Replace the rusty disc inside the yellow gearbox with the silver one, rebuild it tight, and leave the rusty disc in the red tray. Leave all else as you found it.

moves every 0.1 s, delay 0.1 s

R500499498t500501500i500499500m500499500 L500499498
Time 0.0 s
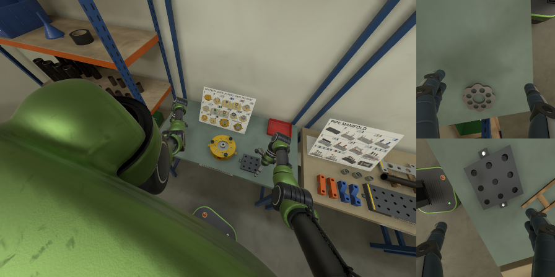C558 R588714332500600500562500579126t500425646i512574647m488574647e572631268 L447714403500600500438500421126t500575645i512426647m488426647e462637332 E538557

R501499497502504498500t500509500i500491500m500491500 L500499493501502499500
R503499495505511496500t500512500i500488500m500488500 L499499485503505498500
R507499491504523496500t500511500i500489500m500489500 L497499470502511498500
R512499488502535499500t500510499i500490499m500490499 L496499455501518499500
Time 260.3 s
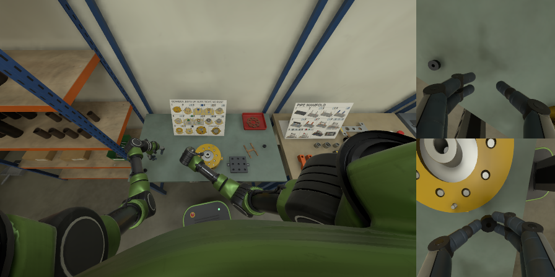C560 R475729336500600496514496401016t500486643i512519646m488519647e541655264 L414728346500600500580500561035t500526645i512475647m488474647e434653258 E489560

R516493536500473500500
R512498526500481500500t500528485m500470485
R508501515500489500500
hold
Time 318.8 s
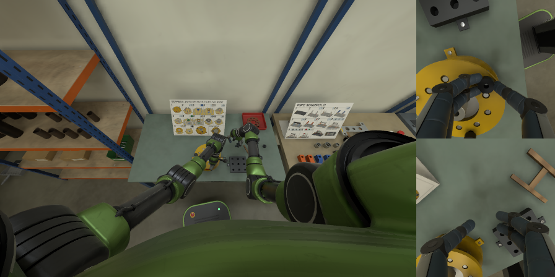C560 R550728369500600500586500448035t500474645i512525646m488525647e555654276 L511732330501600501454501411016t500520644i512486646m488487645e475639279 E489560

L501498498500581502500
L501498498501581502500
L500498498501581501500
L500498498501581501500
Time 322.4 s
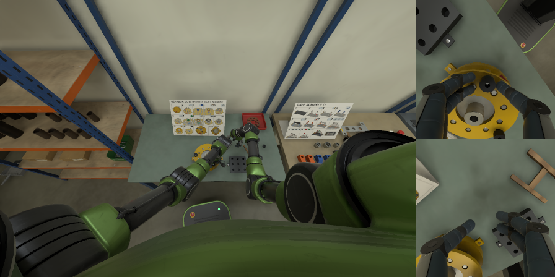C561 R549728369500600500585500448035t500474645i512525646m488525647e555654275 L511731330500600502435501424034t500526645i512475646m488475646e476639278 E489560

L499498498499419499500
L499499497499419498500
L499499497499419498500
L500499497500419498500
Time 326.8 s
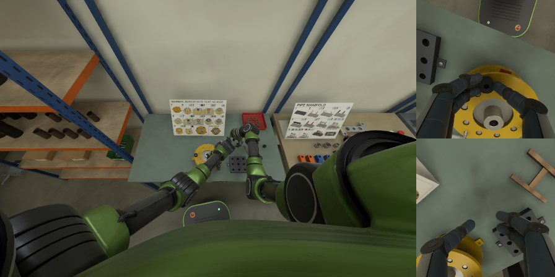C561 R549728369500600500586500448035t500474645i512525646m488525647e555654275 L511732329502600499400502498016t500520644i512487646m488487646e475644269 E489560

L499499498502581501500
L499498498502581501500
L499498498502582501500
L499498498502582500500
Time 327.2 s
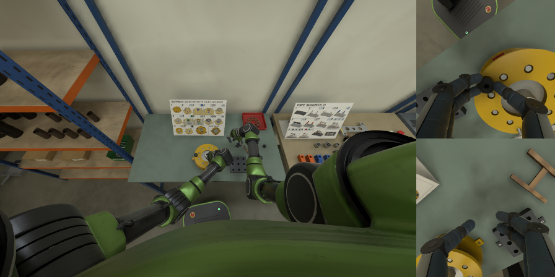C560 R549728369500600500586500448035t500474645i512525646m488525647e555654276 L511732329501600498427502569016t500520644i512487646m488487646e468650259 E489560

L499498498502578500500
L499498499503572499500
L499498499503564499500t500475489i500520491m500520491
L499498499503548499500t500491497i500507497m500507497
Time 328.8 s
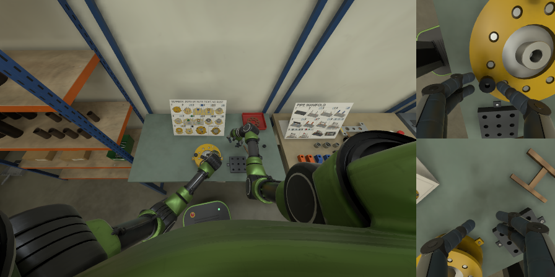C560 R550728369500600500585500448035t500474645i512525646m488525647e555654276 L511731329500600499511501599035t500527645i512474646m488475646e455655247 E489560

L501496501501427500500
L501497501502424501500
L500498501501423501500
L500498500501422501500
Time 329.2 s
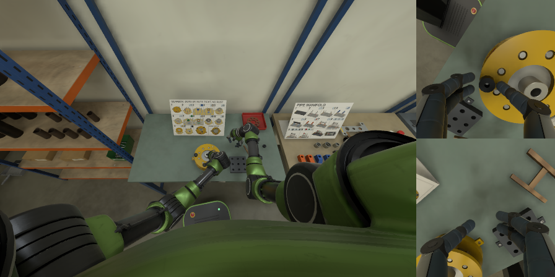C560 R549728369500600500585500448035t500474645i512525646m488525647e555654276 L511731329501600500429501570035t500527645i512474646m488475646e466651257 E489560

L499498500500422501500
L499498500499423501500
L498498500498423501500
L498498499498423501500
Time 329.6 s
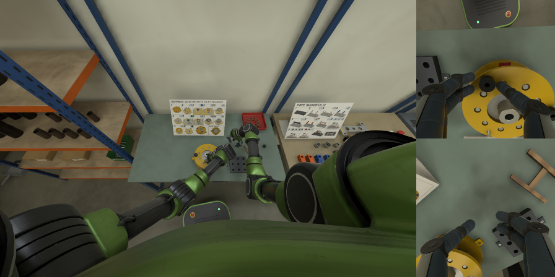C560 R549728369500600500585500448035t500474645i512525646m488525647e555654276 L511731330501600501400501502035t500527645i512474646m488475646e473646266 E489560

L498498498498423501500
L498498498498423500500
L498498498499423500500
L498498498499422499500
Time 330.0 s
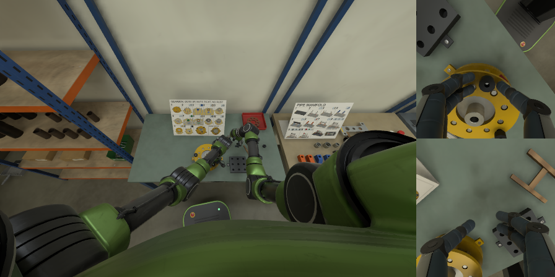C561 R549728369500600500585500448035t500474645i512525646m488525647e555654275 L511731330500600502441501419035t500527645i512474646m488475646e476639278 E489560

L499498498499422499500
L499499498499422498500
L499500498499423498500
L499501498499423498500
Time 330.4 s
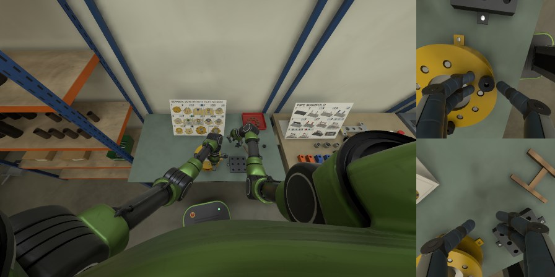C560 R549728369500600500586500448035t500474645i512525646m488525647e555654275 L511731330499600501523502403035t500527645i512474646m488475646e468643276 E489560

L499501498499423498500
L500501497500423498500t500498500i500502500m500502500
L500500497500438498500t500495500i500504500m500504500
L501500498500458498500i500504500
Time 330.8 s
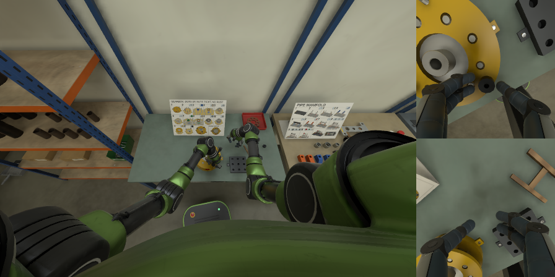C560 R549728369500600500586500448035t500474645i512525646m488525647e555654276 L510732329498600500587501451032t500525645i512476646m488476646e459650264 E489560

L500499499501478498500t500495500i500504500m500504500
Lt500495500i500504500m500504500
Li500504500m500504500
Lt500501500i500504500m500504500
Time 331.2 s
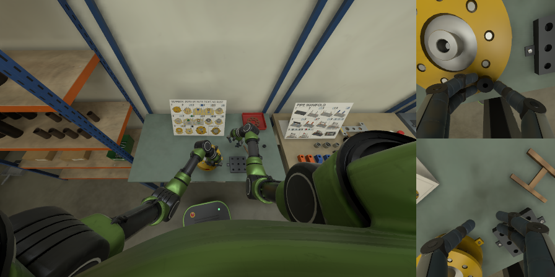C560 R549728369500600500585500448035t500474645i512525646m488525647e555654276 L511731330500600500595500468024t500521646i512480646m488480646e457652261 E489560

Lt500501500i500504500m500504500
Li500504500m500504500
L499500499500509500500i500505500m500499500
L500500499500531500500t500489496i500507497m500507497
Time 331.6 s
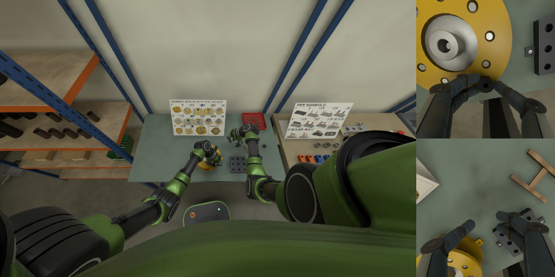C560 R550728369500600500586500448035t500474645i512525646m488525647e555654276 L511731330500600500594500467022t500522646i512483647m488483647e457652261 E489560

L500500499500554500500t500475489i500516493m500517493
L500499500500569500500t500470485i500521490m500522491
L500499500499576500500t500472486m500520492
L500498500499578500500t500470484i500523489m500522490
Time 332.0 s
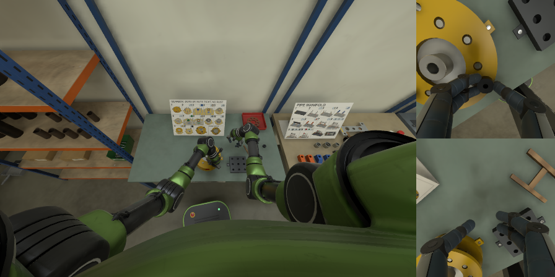C560 R549728369500600500585500448035t500474645i512525646m488525647e555654276 L510732330500600501563501422017t500519644i512485646m488485645e461648268 E489560

L500498500499578500500t500467481i500525488m500524488
L501498500499578500500t500467482
L501498499499578501500
L501498499499579501500t500468482
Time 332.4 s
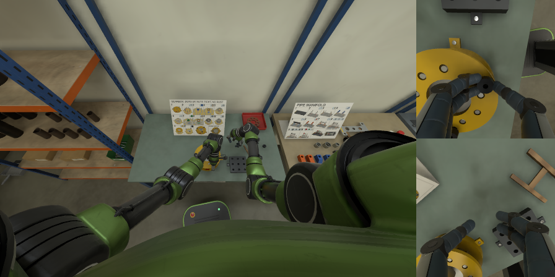C560 R549728369500600500585500448035t500474645i512525646m488525647e555654276 L511732330501600501471501404016t500519644i512485646m488485645e473639280 E489560

L501498499500579501500
L501498499500579501500
L501498499500579501500
L501498499500579501500
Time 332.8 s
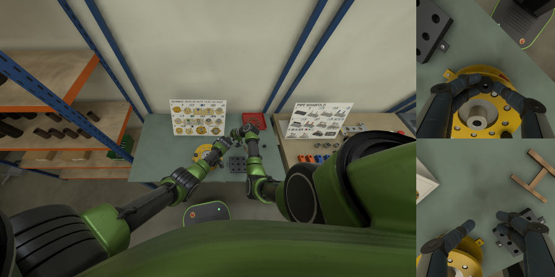C560 R549728369500600500586500448035t500474645i512525646m488525647e555654276 L511732330501600500408501461016t500519644i512485646m488485645e477641274 E489560

L501498498501579501500
L501498498501579501500
L501498498501577501500
L500498498501572501500
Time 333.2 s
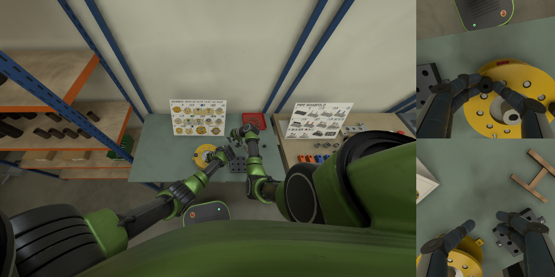C560 R550728369500600500586500448035t500474645i512525646m488525647e555654275 L511732330501600499406501535016t500519644i512485646m488486645e473647265 E489560

L500498498502564500500
L500498498502552500500
L501498498502538500500
L500498498501524500500
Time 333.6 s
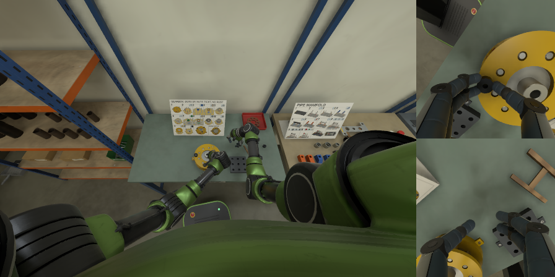C561 R549728369500600500585500448035t500474645i512525646m488525647e555654275 L511732330500600499452501588016t500518644i512484646m488487645e463653253 E489560

L499498497i500527487m500521490
hold
Li500528486
hold
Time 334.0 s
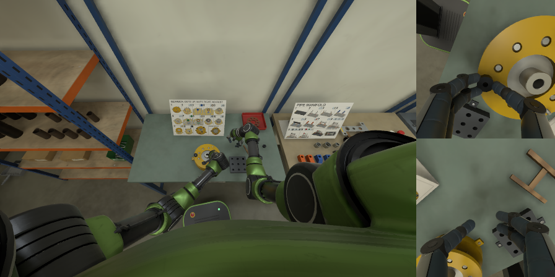C561 R549728369500600500585500448035t500474645i512525646m488525647e555654275 L511732330500600499461500592015t500518644i512483646m488488645e461653252 E489560

hold
L498498497501509500500
L498498496501519500500
L498498496500527500500
L497498496500530499500
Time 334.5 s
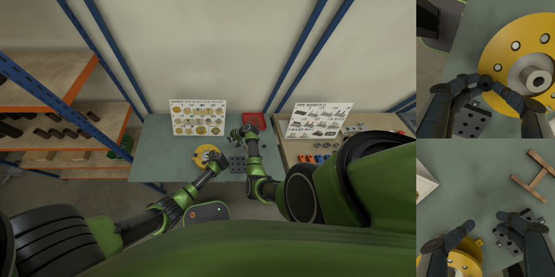C561 R549728369500600500586500448035t500474645i512525646m488525647e555654275 L511732330500600500467500595015t500518644i512483646m488489645e460654251 E489560

L496498496500523500500t500469483i500530484m500516492
L495498497501514500500i500531484m500513493
hold
hold
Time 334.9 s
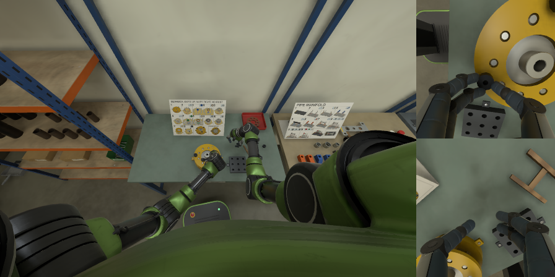C561 R549728369500600500585500448035t500474645i512525646m488525647e554654275 L511732330500600500494500600013t500517643i512482646m488494644e456654248 E489560

hold
Lt500470484i500532483m500511494
R500498499501498500500 Lt500481492i500521492m500507497
R502497499501493500500 L494499497500501500500t500497499i500504499m500501499
R507497499500483500500 L494495497t500501500i500499500m500499500
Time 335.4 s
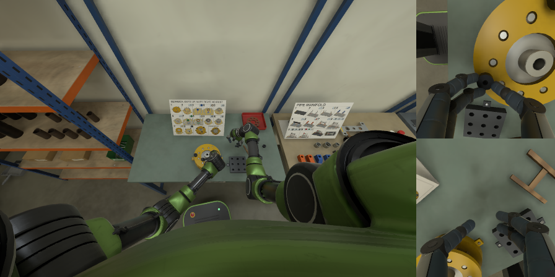C561 R549728369500600500586500449035t500474645i512525646m488525647e554654275 L511732330500600500495500600013t500518643i512481647m488493644e456655248 E489560

R513497500500470500500 L494487497t500502500i500498500m500498500
R519498501500459500500 L494478497t500503500i500497500m500497500
R523498501500450500500 L495473498t500505500i500495500m500493500
R526499501500445500500 L498477499t500506501m500487500
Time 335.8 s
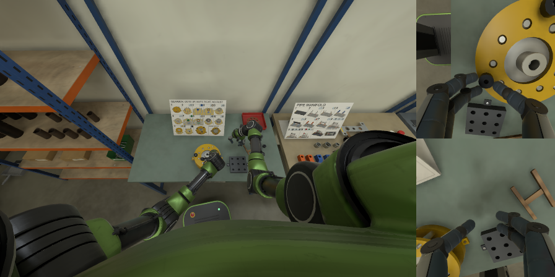C560 R555728370500600500599500487035t500474645i512525646m488525647e558651284 L510727330500600500495500600022t500522644i512478647m488488645e456655247 E489560

R528499501500442500500 L500485499t500503501m500487501
R530499501500442500500 Lt500502501m500491501
R529498501499441500500 Lm500496501
R528497501499441500500
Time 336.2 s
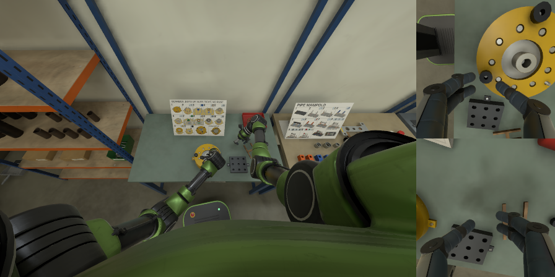C560 R565728370500600501587499550035t500474645i512525646m488525647e562645297 L511723329500600500496500600033t500526645i512475647m488476646e455655247 E489560

R527497501499441500500
R527497500499441499500
R528498500499441499500 L499499499
R528498500499441499500 Lm500499500
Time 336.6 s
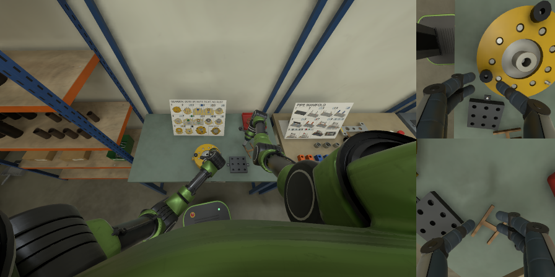C560 R573728371499600501546499589035t500474645i512525646m488525647e564640306 L511723329500600500496500600034t500526645i512475647m488475646e455655247 E489560

R528498501500441499500
R528498501500441499500
R528499500500440498500
R528499500500440498500
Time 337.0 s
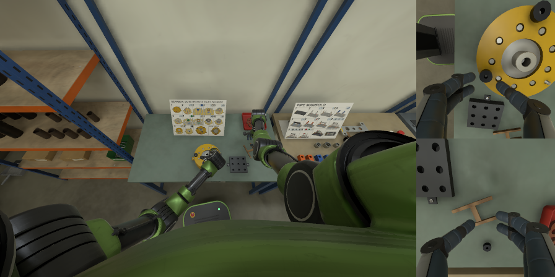C561 R583728371498600501474499597035t500474645i512525646m488525647e564637310 L511723329500600500496500600034t500526645i512475647m488474646e455655247 E489560

R528499500500440498500
R529499501501440498500
R529499501501440498500
R529499501501440498500
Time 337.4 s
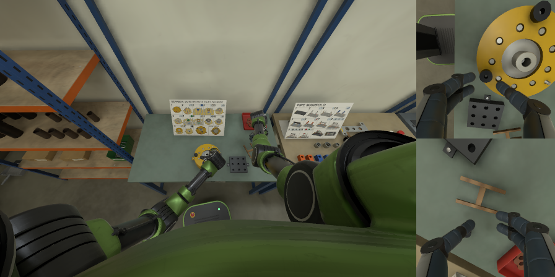C560 R593728372498600500420499560035t500474645i512525646m488525647e563642302 L511723329500600500496500600034t500526645i512475647m488474646e455655247 E489560

R529499501501440498500
R529499501501441498500
R529499501502441499500
R529499502502441499500
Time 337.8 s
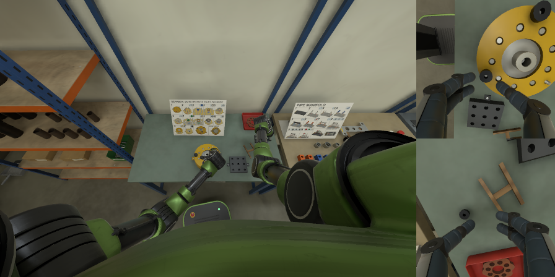C560 R602728372499600499400498499035t500474645i512525646m488525647e563648292 L511723329500600500496500600034t500526645i512475647m488474646e455655247 E489560

R529502502502440499500
R528508502503442499500
R526519502503448499500
R521527502503457499500
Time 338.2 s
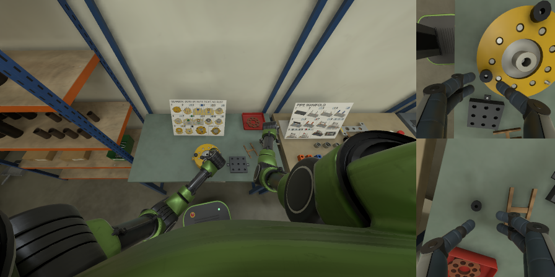C560 R610730373498600498417497445035t500474645i512525646m488525647e565650287 L511723330500600500496500600034t500526645i512475647m488474646e455655247 E489560

R514530501503472499500
R508525500503484499500
R503516500
hold
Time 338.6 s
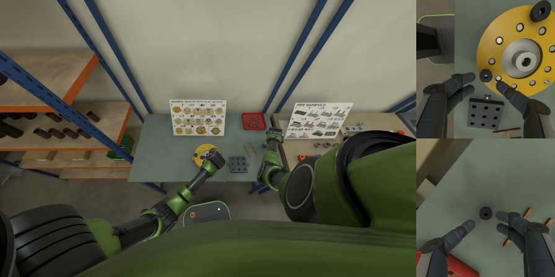C560 R615739373500600499438499421035t500474645i512525646m488525647e569649288 L510723330500600500496500600034t500526645i512475647m488474646e455655247 E489560

hold
hold
hold
R500507499
R500514499
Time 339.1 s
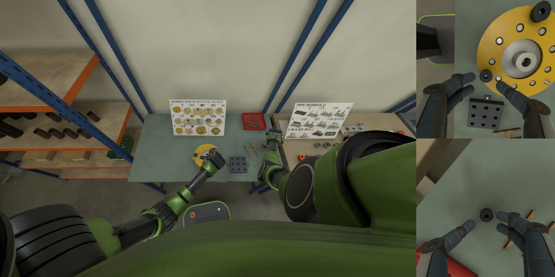C560 R615740373500600500439500421035t500474645i512525646m488525647e570648289 L511723330500600500496500600034t500526645i512475647m488474646e455655247 E489560

R499519499
R499519499
R498514498
hold
